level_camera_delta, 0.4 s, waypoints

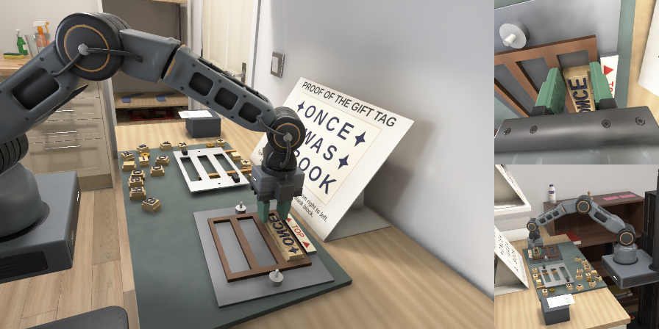R 84 371 520, 0 100 -1, 95 0 32, 34. Base. Camera 421, 4 45 89, 100 -8 0

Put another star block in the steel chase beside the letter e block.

R485478546500521500500 B500500500
